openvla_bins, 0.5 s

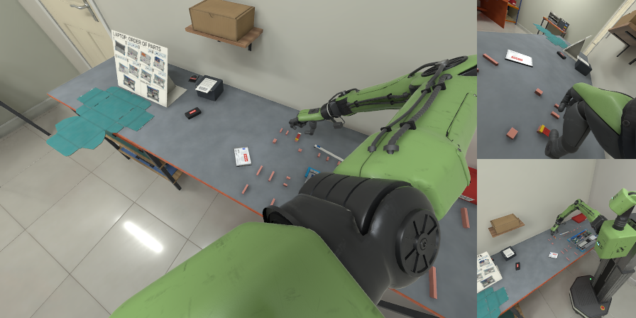R 284 -128 760, -3 51 86, -89 -41 21, 24, tips 16 18 107, 17 72 108, 6 44 74, -10 40 66. Base. Camera 644, 0 -52 -86

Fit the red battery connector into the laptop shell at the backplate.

133 126 129 128 131 131 25 128 132 127 129 124 126 128 128 127 128 128 127 128 128 128
